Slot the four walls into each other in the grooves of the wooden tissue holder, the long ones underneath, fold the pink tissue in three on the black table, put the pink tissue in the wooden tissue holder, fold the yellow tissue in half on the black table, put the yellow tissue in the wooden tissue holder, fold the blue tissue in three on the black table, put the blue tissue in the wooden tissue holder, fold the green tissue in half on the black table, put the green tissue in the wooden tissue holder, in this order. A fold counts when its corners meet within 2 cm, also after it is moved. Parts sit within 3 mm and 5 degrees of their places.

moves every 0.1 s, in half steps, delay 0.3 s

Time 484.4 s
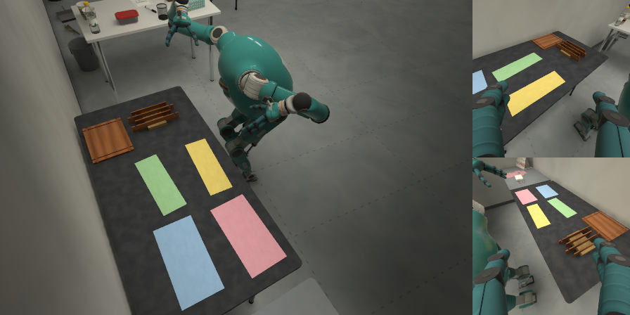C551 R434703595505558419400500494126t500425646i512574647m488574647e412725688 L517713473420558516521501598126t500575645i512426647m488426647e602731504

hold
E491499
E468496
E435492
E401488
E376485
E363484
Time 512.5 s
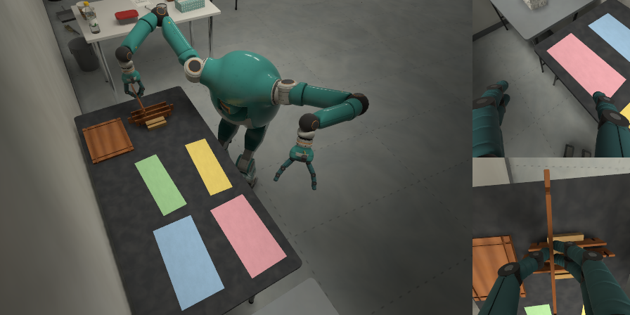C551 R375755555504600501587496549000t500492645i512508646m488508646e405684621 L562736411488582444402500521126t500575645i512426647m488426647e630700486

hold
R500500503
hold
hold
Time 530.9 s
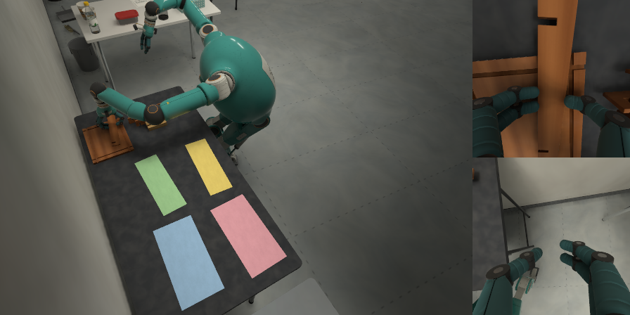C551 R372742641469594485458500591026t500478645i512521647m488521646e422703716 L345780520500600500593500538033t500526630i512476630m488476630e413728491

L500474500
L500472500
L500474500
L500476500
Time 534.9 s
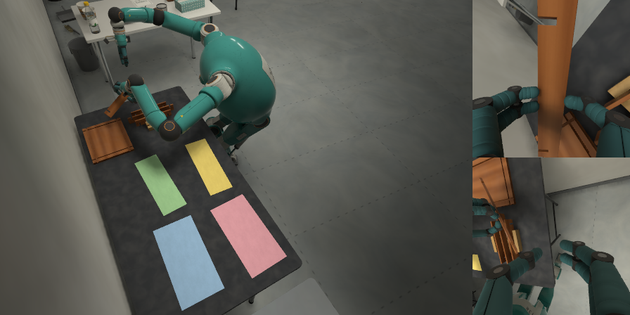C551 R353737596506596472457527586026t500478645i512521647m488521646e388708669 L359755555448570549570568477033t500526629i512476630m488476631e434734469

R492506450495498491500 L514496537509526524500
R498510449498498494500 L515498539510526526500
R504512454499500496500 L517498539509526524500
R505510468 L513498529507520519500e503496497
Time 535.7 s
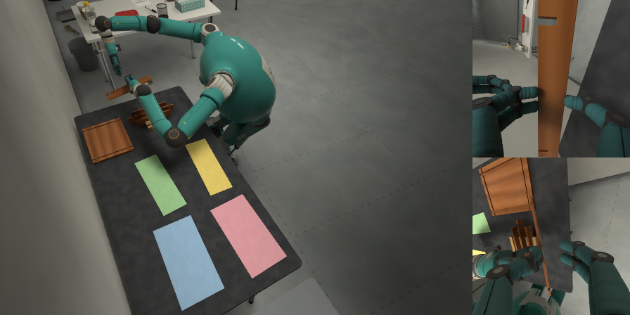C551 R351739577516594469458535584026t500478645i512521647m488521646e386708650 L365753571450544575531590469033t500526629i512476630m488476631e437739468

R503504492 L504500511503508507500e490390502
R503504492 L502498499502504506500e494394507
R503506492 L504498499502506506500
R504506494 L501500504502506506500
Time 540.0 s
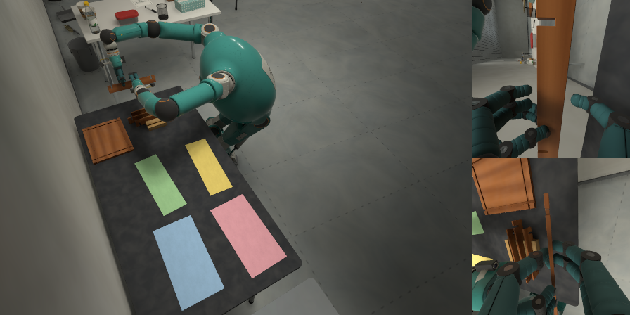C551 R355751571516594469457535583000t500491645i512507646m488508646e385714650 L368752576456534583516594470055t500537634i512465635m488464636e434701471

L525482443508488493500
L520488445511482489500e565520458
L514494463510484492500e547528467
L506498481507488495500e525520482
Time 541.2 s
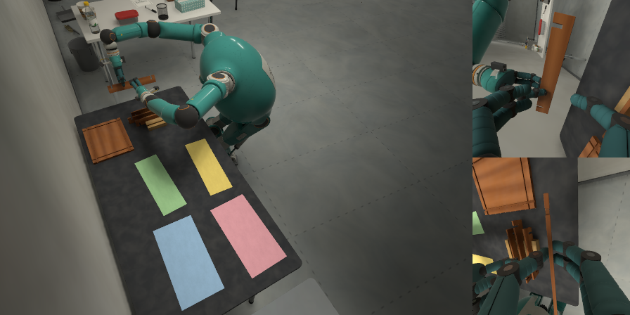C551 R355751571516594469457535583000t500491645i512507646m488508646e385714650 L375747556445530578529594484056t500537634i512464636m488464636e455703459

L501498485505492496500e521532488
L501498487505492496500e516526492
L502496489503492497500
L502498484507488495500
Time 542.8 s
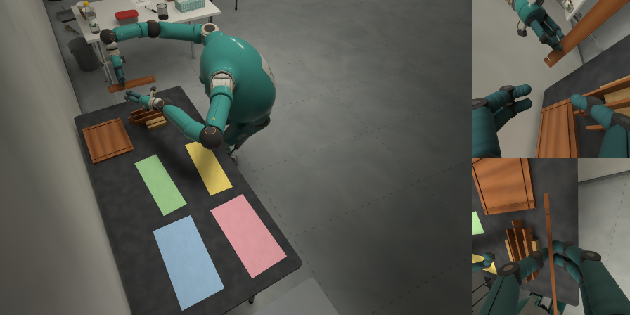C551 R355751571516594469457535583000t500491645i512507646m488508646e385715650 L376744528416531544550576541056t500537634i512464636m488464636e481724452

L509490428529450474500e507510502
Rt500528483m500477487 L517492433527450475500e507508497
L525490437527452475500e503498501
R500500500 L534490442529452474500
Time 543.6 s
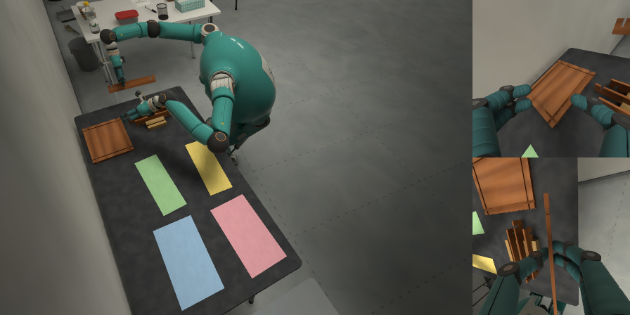C551 R355751571516594469457535583000t500491645i512507646m488508646e385714650 L381740497417556499520531593056t500537634i512464636m488464636e485728452

L511490434527454475500
L509490439523458476500
L507492450519466482500
L504496464512476487500
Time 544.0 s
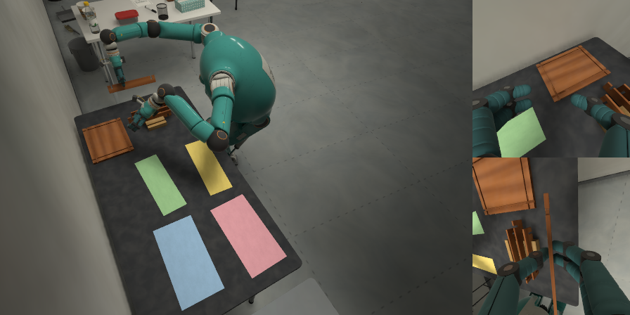C551 R355751571516594469457535583000t500491645i512507646m488508646e385714650 L388739484432572485489510599056t500537634i512464636m488464636e484723452

L501498480506486493500
hold
L502500499
L500500500500500500500
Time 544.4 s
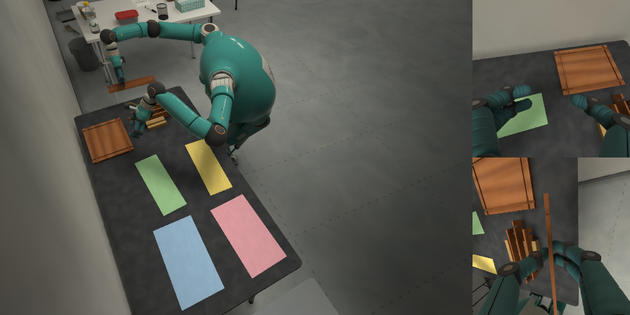C551 R355751571516594469457535583000t500491645i512507646m488508646e385714650 L389737474445582481468500595056t500537634i512464636m488464636e482717452

L500502500
hold
hold
B500500501
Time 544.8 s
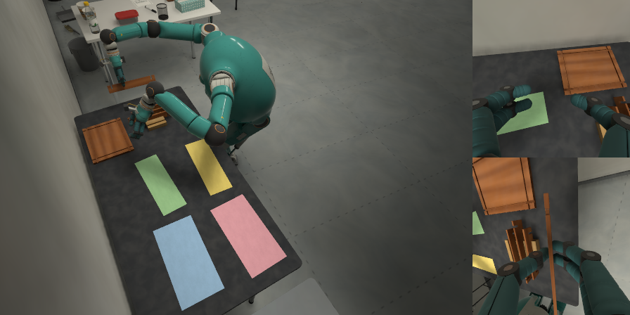C551 R355751571516594469457535583000t500491645i512507646m488508646e385714650 L389737474446582481467500594056t500537634i512464636m488464636e482717452

B500500506
B500500514
B500500524
B500500534
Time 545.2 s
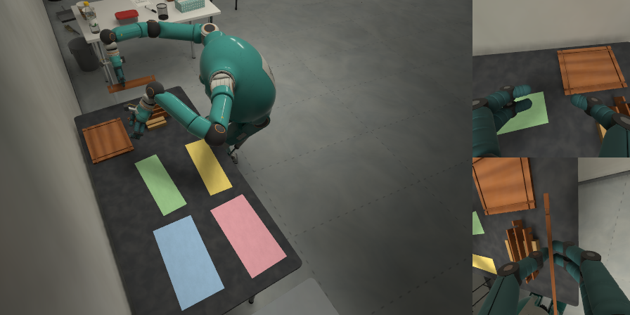C551 R355751570517594469456535583000t500491645i512507646m488508646e385714649 L390738473446582481466500594056t500537634i512464636m488464636e483718452

B500500543
B500500552
B500500559
B500500566
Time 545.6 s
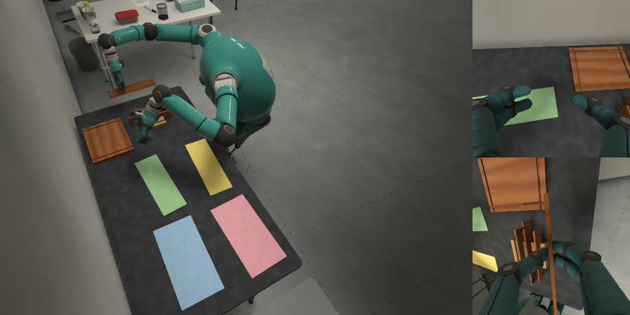C551 R358751557520594471449535578000t500491645i512507646m488508646e380714638 L402738463448582476457500590056t500537634i512464636m488464636e497718451

B500500571
B500500575
B500500579
B500500581
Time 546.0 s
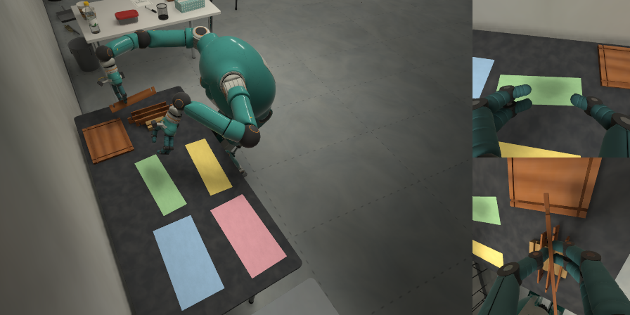C551 R368751530525594475435535567000t500491645i512507646m488508646e374714615 L429738447453582466441500581056t500537634i512464636m488464636e524718453

B500500582
B500500582
B500500581
B500500578
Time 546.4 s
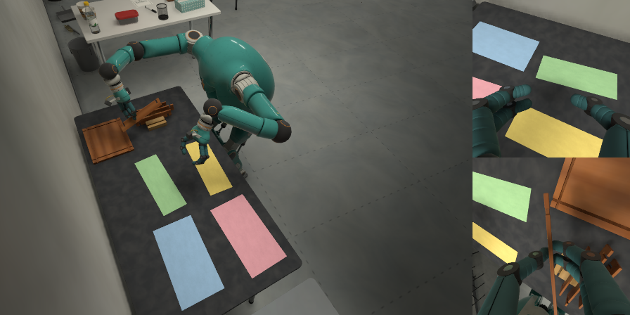C551 R387751501530594482421535550000t500491645i512507646m488508646e373714584 L466738435463582456423499564056t500537634i512464636m488464636e557718464

B500500575
B500500570
B500500564
B500500557
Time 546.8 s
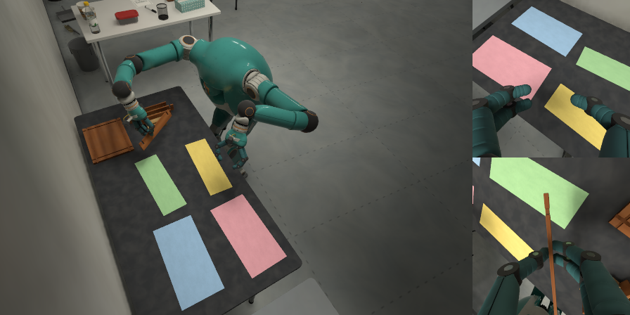C551 R412751478533594489411535530000t500491645i512507646m488508646e379714555 L505738432474582449411499545056t500537634i512464636m488464636e586718481

B500500549
B500500540
B500500531
B500500522
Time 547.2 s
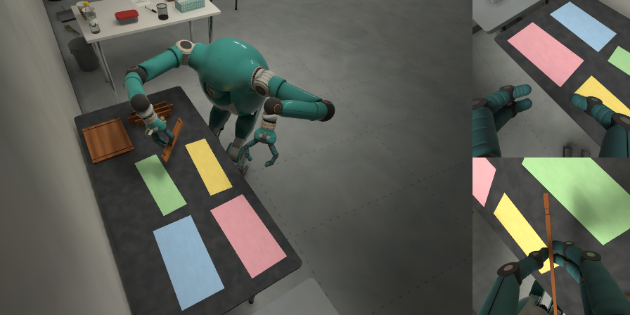C551 R434751464535594495407535514000t500491645i512507646m488508646e388714535 L533738436483582445404499528056t500537634i512464636m488464636e605718498

B501500512
hold
hold
hold
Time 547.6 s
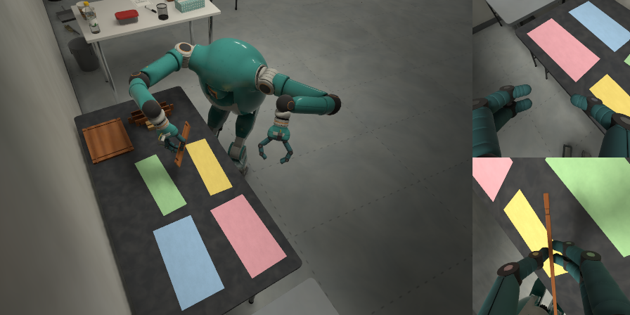C551 R443751460535594498407535507000t500491645i512507646m488508646e392714527 L544737438487582444402500522056t500537634i512464636m488464636e612718506

hold
hold
Rm500476486
hold
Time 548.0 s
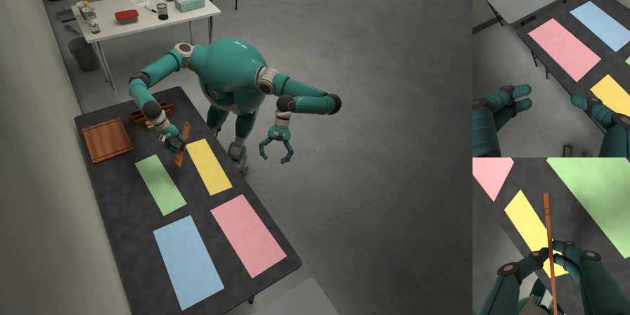C551 R443751460535594498407535507000t500491645i512507646m488508646e392714527 L544738438487582444402500522056t500537634i512464636m488464636e611718505

hold
R483502509500496503500
R463504519498492506500
R439508531497488510500
R423510542498484513500
R411512548499480514500
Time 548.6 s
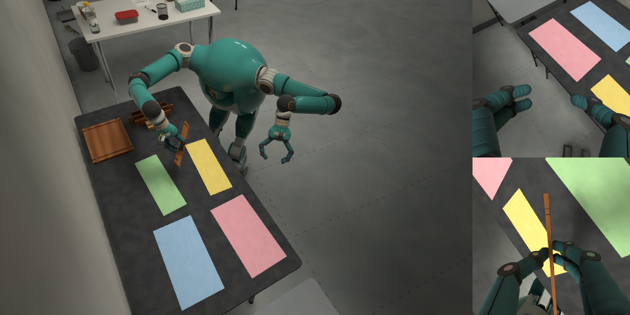C551 R439752462533594498406533505000t500491645i512507646m488507646e389714529 L544738438487582444402500522056t500537634i512464636m488464636e611718505

R410510549499480514500
R410510549498480516500
R410512549498480516500
R408512548496480515500
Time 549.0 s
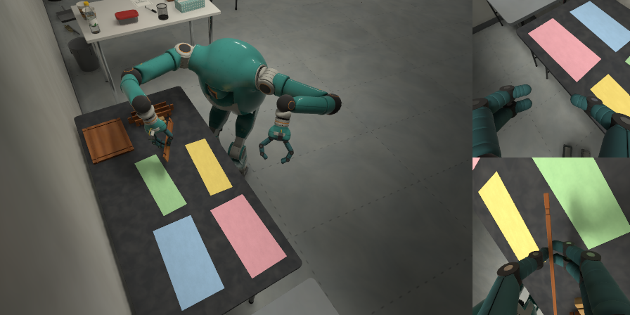C551 R421754471524597500403524491000t500491645i512507646m488507646e378714538 L544738438487582444402500522056t500537634i512464636m488464636e611718505

R408512548496480515500
R408510548498482516500
R411512548498482516500
R411512548498480516500
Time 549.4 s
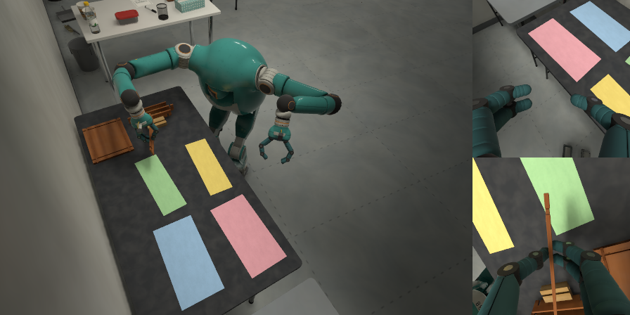C551 R401756482513599500404513476000t500491645i512507646m488507646e368714551 L544738438487582444402500522056t500537634i512464636m488464636e611718505

R410512549498480516500
R410512549498482516500e473488565
R415514546498482513500e476488567
R433528535499486512500
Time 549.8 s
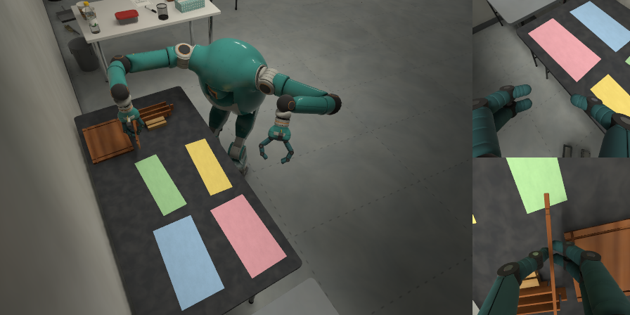C551 R381759492502600499407501462000t500491645i512507646m488507646e361714564 L544738438487582444402500522056t500537634i512464636m488464636e611718505

R456542522498490509500
R480546510
R493540502
R500526500
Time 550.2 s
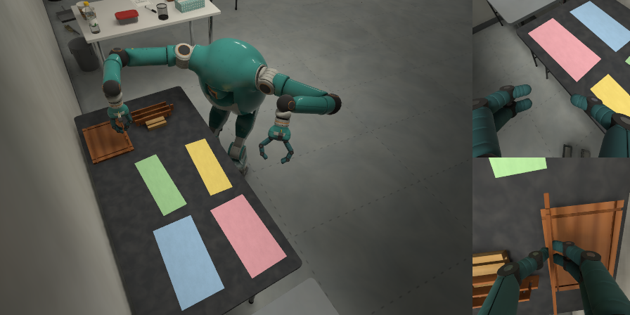C551 R367765500494600497412493453000t500491645i512507646m488507646e357713575 L544738438487582444402500522056t500537634i512464636m488464636e611718506

hold
hold
hold
hold
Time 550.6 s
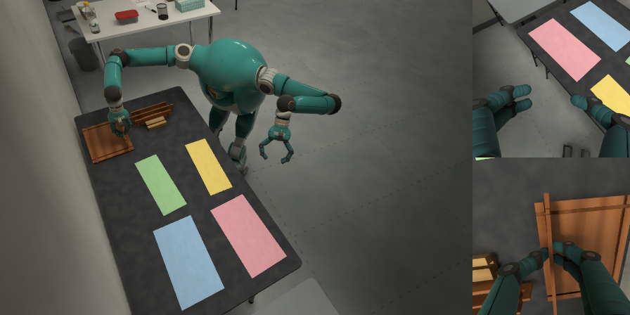C551 R366771500493600497412493452000t500491645i512507646m488507646e356715576 L544738438487582444402500522056t500537634i512464636m488464636e611718505

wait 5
R497510500502498501500
R496520502504496501500
R498522503
R499516502
R499512502
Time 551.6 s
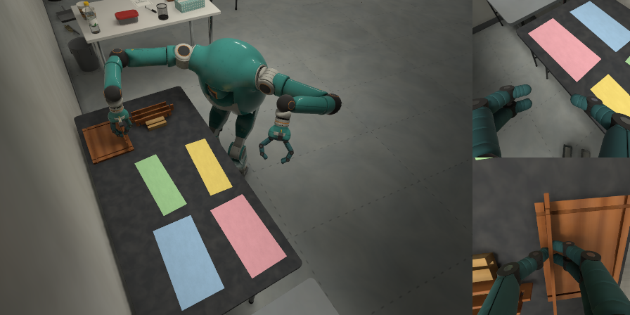C551 R366772501493600498413493451000t500491645i512507646m488507646e356716576 L544737438487582444402500522056t500537634i512464636m488464636e611718505

R500512500
R500512500
R500510500
R500506500
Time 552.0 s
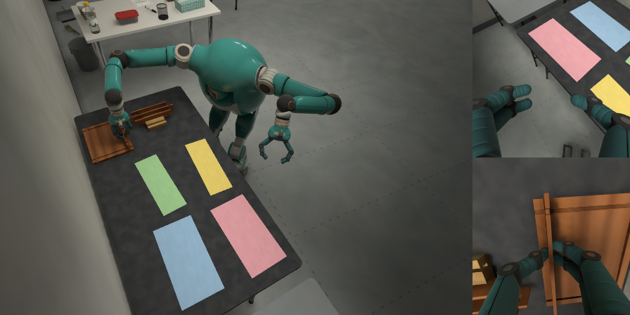C551 R366775501493600499413494451000t500491645i512507646m488507646e356717576 L544738438487582444402500522056t500537634i512464636m488464636e611718505

hold
hold
hold
hold
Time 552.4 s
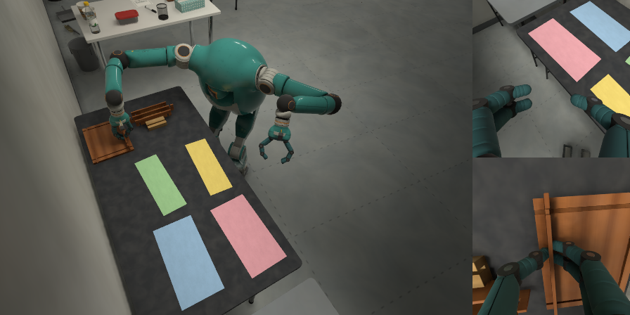C551 R366776501493600498413493451000t500491645i512507646m488507646e356717576 L544738438487582444402500522056t500537634i512464636m488464636e611718505

hold
R499502502t500515493i500488495m500487494
R500500500t500501500i500499500m500499500
Rt500499500i500501500m500501500
R500498500t500497500i500502500m500502500
R500480500t500497499i500503499m500503499
R499456502t500501499i500499499m500499499
R504434508498508499500t500498500i500503500m500503500
R511428521500520497500i500504500m500503500
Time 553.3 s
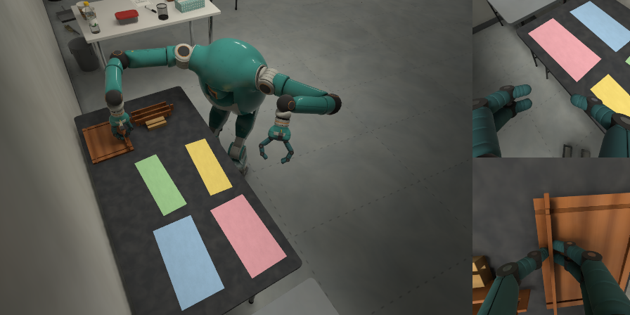C551 R366776501493600499413494451005t500488645i512510647m488510647e356717576 L544738438487582444402500522056t500537634i512464636m488464636e611718505

R519452537500540497500
R527484551500556497500m500502500
R531500559500564497500t500499500
R531500561498568496500
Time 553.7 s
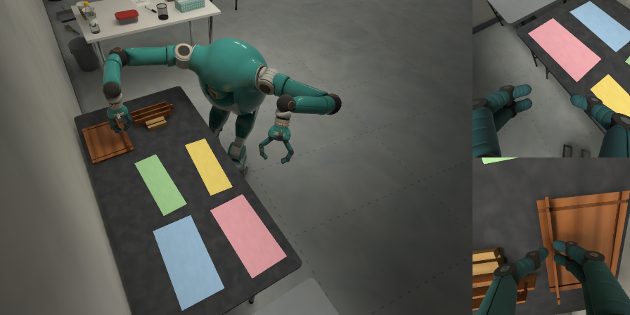C551 R367762504494600499409494460009t500486645i512512646m488512646e356712579 L544737438487582444402500522056t500537634i512464636m488464636e611718505

R531502561499568494500e498478549
R532502560499568494500m500501500e500478550
R531500559499568494500e501480551
R531500561499568494500e504476554
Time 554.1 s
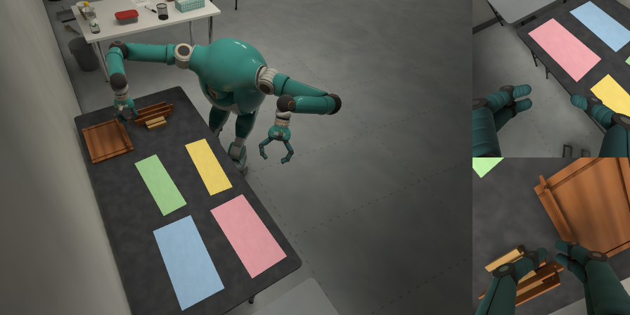C551 R373762516495600500400495506012t500485645i512514646m488514646e355708589 L544738438487582444402500522056t500537634i512464636m488464636e611718505

R531500561499568494500
R531500559500566497500
R527502553500560497500
R525504547499552494500
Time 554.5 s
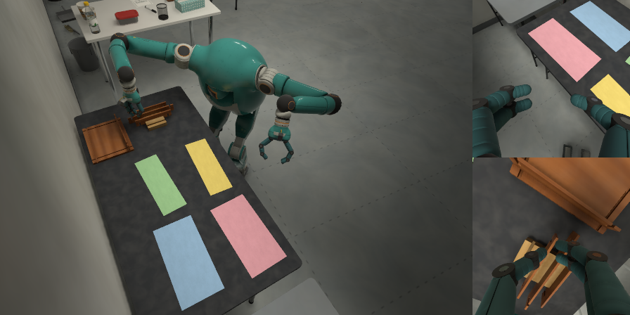C551 R380762529498600501415498553012t500485645i512514646m488514646e356703601 L544737438487582444402500522056t500537634i512464636m488464636e611717506

R516514532501536496500
R508524516501520498500
R504520505500508500500
hold
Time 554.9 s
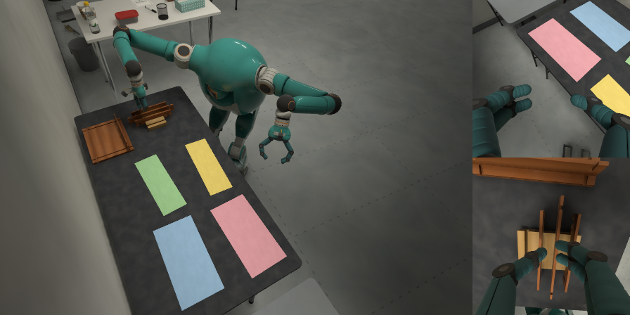C551 R386762540500600500444500583012t500485645i512514646m488514646e358700610 L544738438487582444402500522056t500537634i512464636m488464636e611717506

R500502500500500500500
hold
R500500500
hold
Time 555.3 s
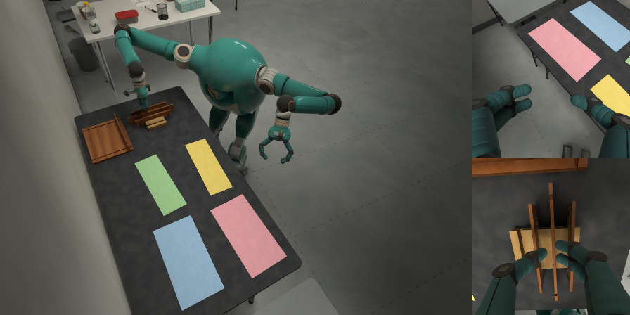C551 R387765542500600500449500586012t500485645i512514646m488514646e358700611 L544738438487582444402500522056t500537634i512464636m488464636e611717506

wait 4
R499512502
R498526503
R498532503
R496532502
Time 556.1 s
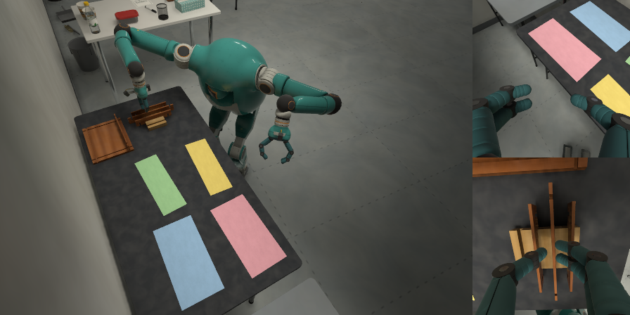C551 R387766542500600500449500586012t500485645i512514646m488514646e358700611 L544738438487582444402500522056t500537634i512464636m488464636e611717506

R499530502
R500526500t500503500i500496500m500497500
R500516500t500504500m500496500
R500506500500502500500i500495500
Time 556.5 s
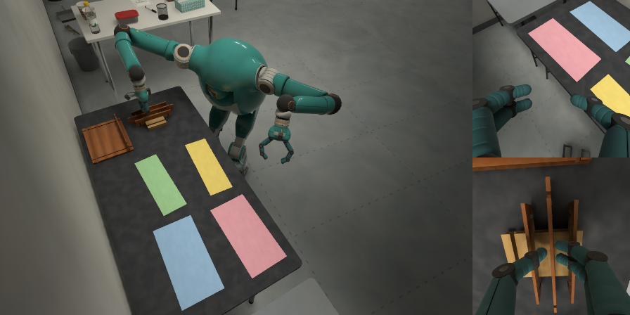C551 R386773542500600500449500586012t500485645i512514646m488514646e357701610 L544738438487582444402500522056t500537634i512464636m488464636e611717506

Rt500504500i500495500m500496500
Rt500504500i500495500m500496500
Rt500499500i500501500m500496500
Rt500505497i500495497m500496498
